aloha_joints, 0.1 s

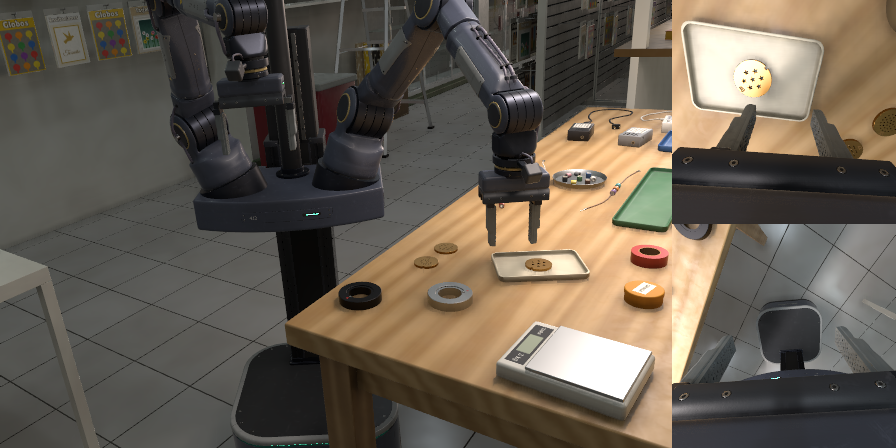R joints -43 34 -10 78 -11 81 37, 445 9 236, 0 0 -100, 0 -100 0, 110. L joints 22 36 -5 76 -18 59 -17, 506 448 51, 0 0 -100, 0 -100 0, 60. Torso joints 513. Camera 1509 205 495, -93 -6 -37, -3 100 -9
[0.384, 0.637, -0.083, 1.334, -0.309, 1.035, -0.305, 0.55, -0.754, 0.589, -0.180, 1.357, -0.191, 1.405, 0.643, 1.00, 0.513]

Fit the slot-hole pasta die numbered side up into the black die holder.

[0.324, 0.556, -0.094, 1.506, -0.330, 0.966, -0.226, 0.55, -0.754, 0.590, -0.180, 1.356, -0.191, 1.405, 0.643, 1.00, 0.513]
